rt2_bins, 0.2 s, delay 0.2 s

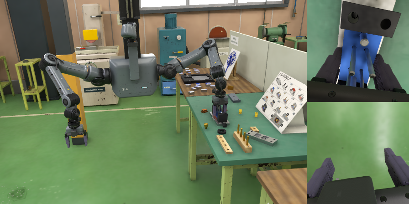R 363 -393 782, 0 0 -100, 0 -100 0, 94. L 295 535 864, 0 0 -100, 8 100 0, 55. Base. Camera 1799 -88 1574, -93 11 -36, 14 99 -4

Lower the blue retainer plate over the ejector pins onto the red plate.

0 128 128 128 128 128 128 0 128 128 128 128 128 128 75 128 128 128
